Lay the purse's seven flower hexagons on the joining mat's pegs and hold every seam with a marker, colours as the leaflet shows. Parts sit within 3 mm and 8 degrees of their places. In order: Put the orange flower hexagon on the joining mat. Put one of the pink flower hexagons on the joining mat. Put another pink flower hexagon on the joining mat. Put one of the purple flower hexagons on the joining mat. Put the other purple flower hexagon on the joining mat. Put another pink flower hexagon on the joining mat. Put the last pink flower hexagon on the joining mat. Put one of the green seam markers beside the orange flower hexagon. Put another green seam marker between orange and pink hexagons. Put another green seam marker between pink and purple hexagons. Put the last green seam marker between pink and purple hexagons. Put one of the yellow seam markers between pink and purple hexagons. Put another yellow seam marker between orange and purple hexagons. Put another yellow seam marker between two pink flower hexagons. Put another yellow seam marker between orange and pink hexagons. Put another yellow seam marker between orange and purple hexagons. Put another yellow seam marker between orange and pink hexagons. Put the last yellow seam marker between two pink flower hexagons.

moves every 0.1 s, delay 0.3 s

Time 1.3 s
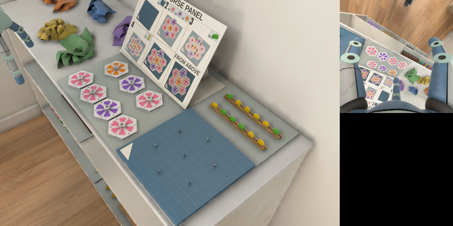C548 R405618396500600499437500578142t500418647i571541647m429541647e360522330

hold
B502498500
B508494500
B517488499
B525482499
B533477499
B539472498
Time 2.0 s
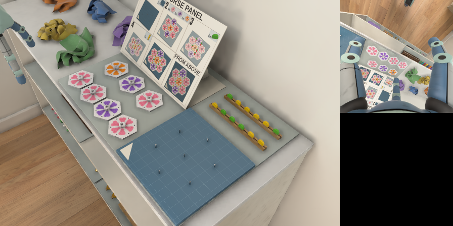C548 R409618396500600499438501578142t500418647i571541647m429541647e365522330

B543469498
B546466498
B548465498
B548465498
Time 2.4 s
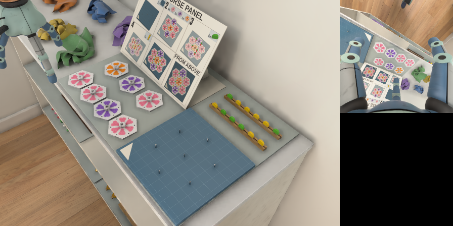C548 R430618397500600499438501578142t500418647i571541647m429541647e385522331

B548466498
B545468498
B541471498
B535475498
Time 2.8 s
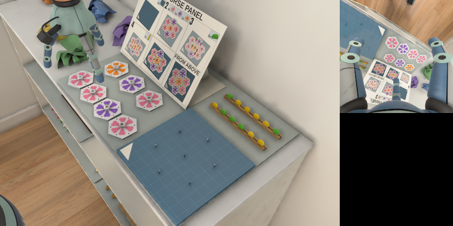C548 R457618398500600499438500579142t500418647i571541647m429541647e411522332

B528479499
B520485499
B512491499
hold
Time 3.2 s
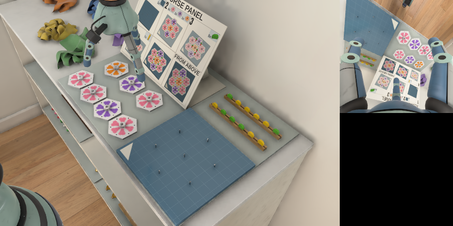C548 R477618398500600499439500579142t500418647i571541647m429541647e431522333

hold
R498500501t500501500i499500500m501500500 B500500500
R497505508t500512500i490494500m510494500
R496512516
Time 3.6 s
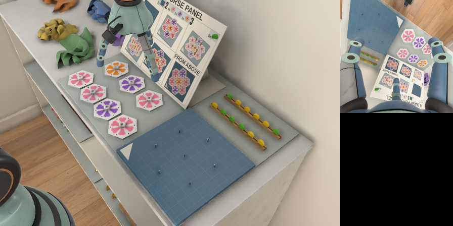C548 R481618398500600499439500579142t500418647i571541647m429541647e435522333

R491520528t500510499i491495499m509495499
R486526537t500507499i491495499m509495499
R485529540t500506500i490495500m510495500
R485529542t500505500i490494500m510494500
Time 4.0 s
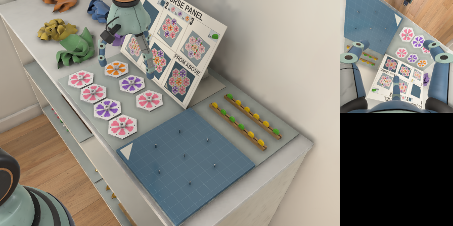C548 R478623405500600499439501579123t500430647i560535647m440535647e437523338

R485530543t500506500i489494500m511494500
R485529541t500507500i490494500m510494500
R484530542t500508500i490494500m510494500
R485530542t500509500i490494500m510494500
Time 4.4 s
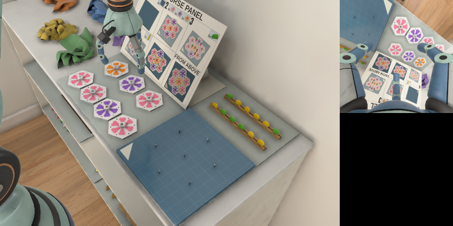C548 R472636423500600498439501579099t500438646i548528647m452528647e442530354

R485530542t500509500i490494500m510494500
R485529542t500509500i490494500m510494500
R485529542t500511500i490494500m510494500
R485529542t500512500i489494500m511494500
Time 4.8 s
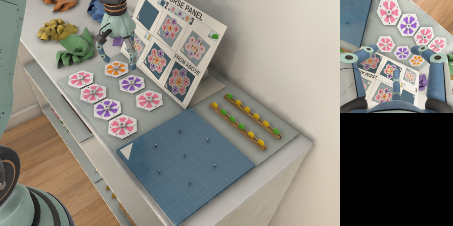C548 R465649442500600498439501579073t500449646i536521647m464521647e444540372

R485530543t500512500i490494500m510494500
R485529541t500512500i495497500m505497500
R485530542502500501500t500512500i496498500m504498500
R486529541t500502499i496497498m504497498
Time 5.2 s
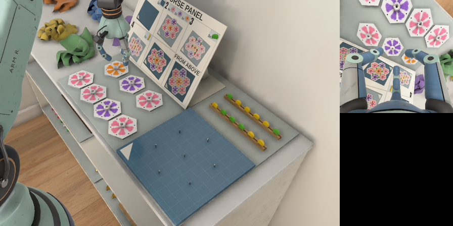C548 R458662460500600498439501579045t500463647i524514647m476514647e443556388

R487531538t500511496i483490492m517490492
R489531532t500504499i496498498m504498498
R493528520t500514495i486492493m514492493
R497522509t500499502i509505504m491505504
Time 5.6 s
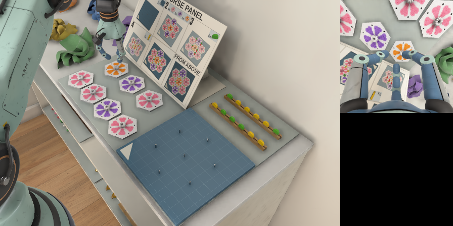C548 R452676478499600499439500579026t500474645i516509644m484509644e440576401

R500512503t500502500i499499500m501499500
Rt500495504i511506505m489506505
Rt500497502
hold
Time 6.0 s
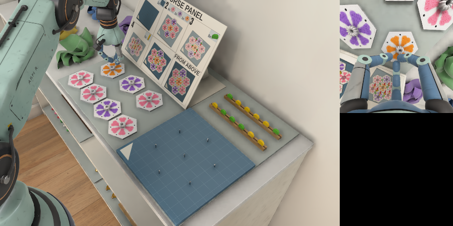C548 R450685483499600499439500579017t500480645i513507644m487507644e439587405

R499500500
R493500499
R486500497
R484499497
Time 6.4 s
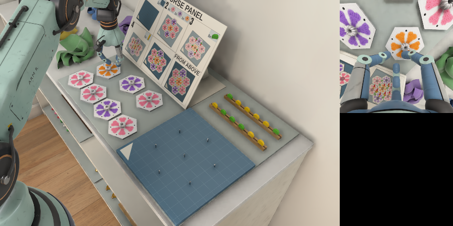C548 R450685484499600500439500579029t500477647i519511646m481511646e439587405

R484500497
R490500499
hold
hold
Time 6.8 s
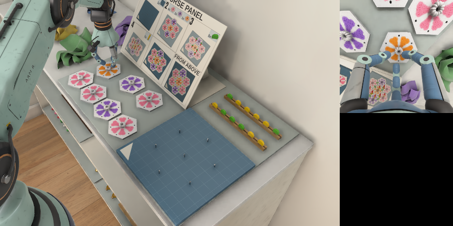C548 R443685482499600500439500579030t500477647i520511647m480511647e435584405

hold
R500506498
R500512497
R500513498
R500510499
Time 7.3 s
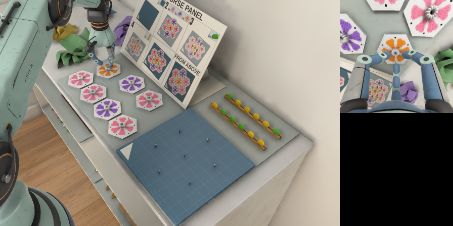C548 R443685482499600500439500579030t500477647i520511647m480511647e435584405

R500506500
R500502500
hold
hold
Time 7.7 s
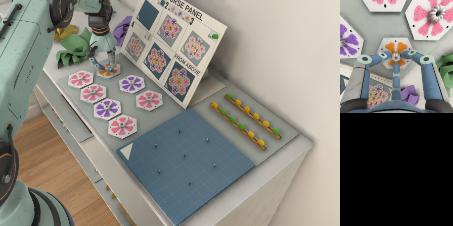C548 R443690481499600500439500579030t500477647i520511647m480511647e435586405

Rt500505500i496498500m504498500
hold
Rt500505500i496498500m504498500
Rt500505500i496498500m504498500
Rt500505500i496498500m504498500
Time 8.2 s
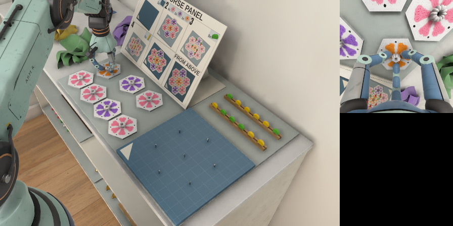C548 R443691481499600500439500579026t500480647i518510647m482510647e435586405

Rt500501500i495497500m501500500
Rt500503498i496498498m504497498
R500500500499499500500t500507496i492495495m509494495
Rt500509496i491495494m511493494
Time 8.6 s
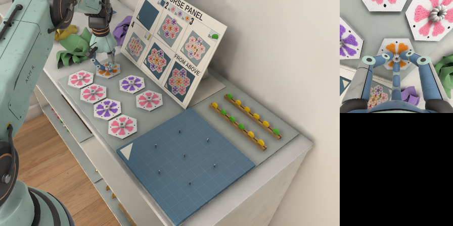C548 R443690481499600500439500579018t500484647i515508647m485509647e435586405

Rm510494495
R500495500
R500486500
R503475496m510494495
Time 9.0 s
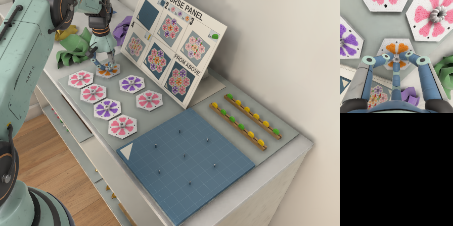C548 R443691481499600499438500579016t500485646i514508646m485508647e435586406

R508467488500499500500
R516471476500497500500i491494495m511494494
R524486465500495500500t500509496i490494495m512493494
R528496459500494500500
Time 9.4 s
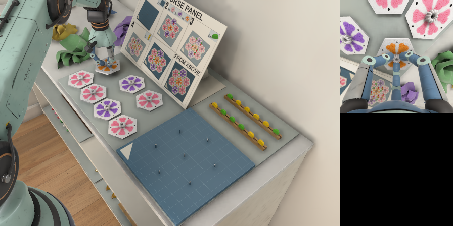C548 R444681479499600500438500578016t500485646i514508646m486508647e436578402

R530499457499493500500i489493494m512492493
R530499456499493500500t500510495i487492493m513492493
R530500455499494500500t500511495
R530500456499494499500i487493493
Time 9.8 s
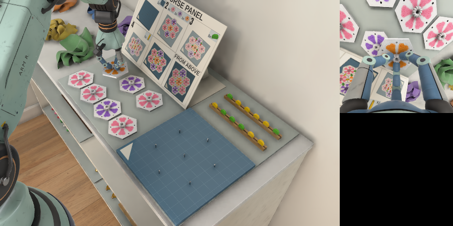C548 R456677462499600500431499572016t500485646i514508646m486508646e443563393

R529500457500493499500
R530499456500493500500
R530499457499494500500
R530500457499494500500
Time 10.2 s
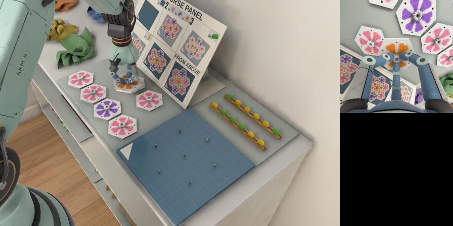C548 R469677442500600500424500565015t500485646i513508646m486508646e450553383

R529500457499494500500
R530500455499494499500
R530500455499494499500
R530500457499493500500
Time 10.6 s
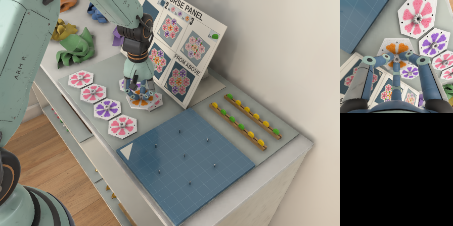C548 R482677423499600500418499557015t500485646i513508646m486508646e457547373

R530500457500493500500
R530500457500494499500
R529500456499494499500
R529501457499494500500
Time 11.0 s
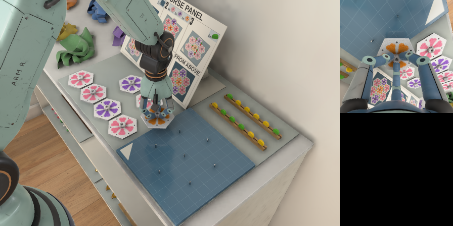C548 R497677401499600500412499548015t500485646i513508646m486508646e463544363

R529503459499494500500
R523508467499495499500
R513514480
R505514492499499500500
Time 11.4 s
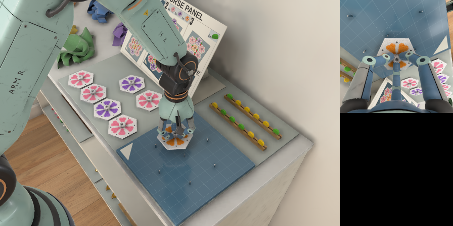C548 R509677384499600500408499540015t500485646i513508646m486508646e469543354

R502507498
R500501500500500499500
hold
hold
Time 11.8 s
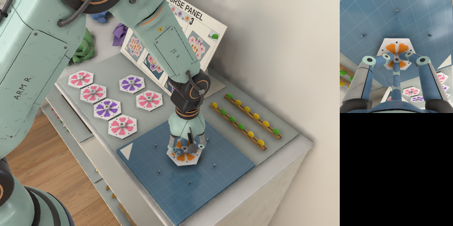C548 R512682379499600499407499538015t500485646i513508646m486508646e474546353

R499501499501500499500
R499503498501500498500
R500504499
R500506500
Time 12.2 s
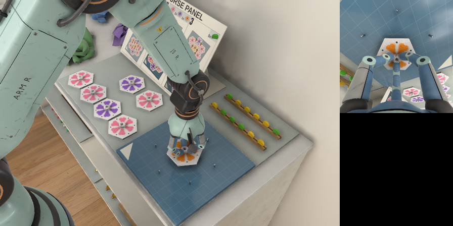C548 R512682379500600500407500538015t500485646i513508646m486508646e473545353

R500508500
R500508500
R500506500
R500505500
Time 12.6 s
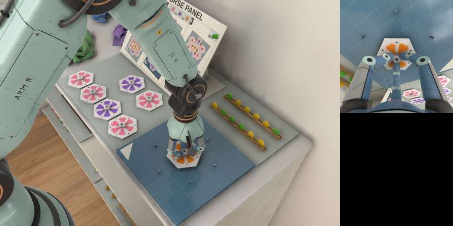C548 R512685378501600500407501538015t500485646i513508646m486508646e474546354

hold
hold
hold
Rt500505498i494496497m507495497
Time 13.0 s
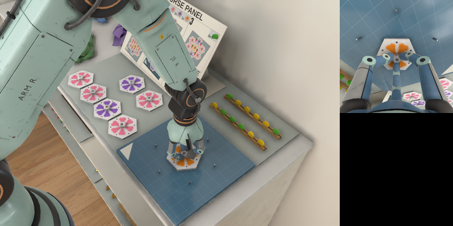C548 R512687378501600500407501538015t500485646i513508646m486508646e476548355

Rt500499500i499500500m501500500
Rt500498500i502501500m498501500
Rt500496500i503502500m497502500
Rt500494500i505503500m495503500
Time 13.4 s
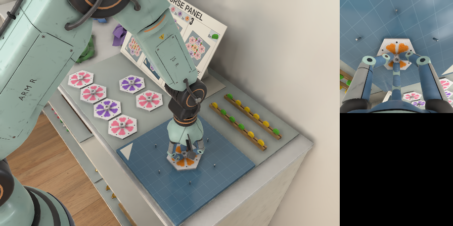C548 R512687378501600500407501538017t500484647i514508646m485509647e476548355

hold
Rm498501500
hold
R500495500
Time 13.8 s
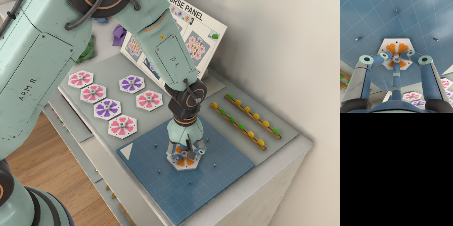C548 R512687378501600500407501538028t500478647i519511646m481511647e476548355

R500486500
R491481506500503500500
R476483516500508500500
R463490524500511501500
